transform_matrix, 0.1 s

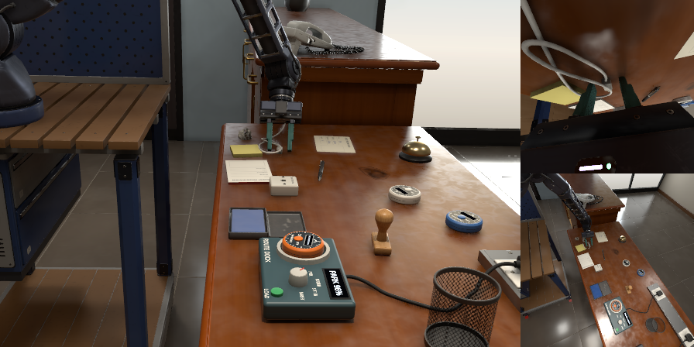R 70 610 756, 57 -4 -82, 8 100 0, 42. Camera 1463 494 1209, -93 4 -36, 4 100 3
matrix: -0.819 0.077 0.569 0.070 0.065 0.997 -0.043 0.610 -0.570 0.002 -0.822 0.756; gripper: 0.042

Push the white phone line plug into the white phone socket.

matrix: -0.819 0.077 0.569 0.070 0.065 0.997 -0.043 0.610 -0.570 0.002 -0.822 0.753; gripper: 0.002
